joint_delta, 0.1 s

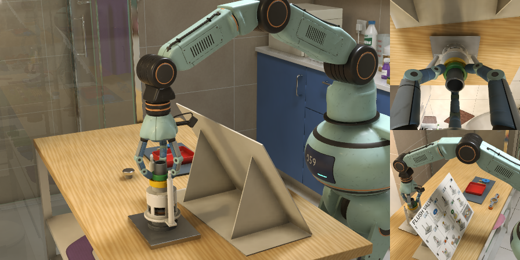R joints -11 52 58 -1 66 -49, 642 121 157, 0 0 -100, 50 87 0, 43, tips 0 -29 146, 26 15 146, -25 14 146. Torso joints 312. Base. Camera 1096 1405 695, -37 -88 -30, -92 40 -2

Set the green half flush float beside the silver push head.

R500495498500507500486t500510497i487493495m513493495 B500500500
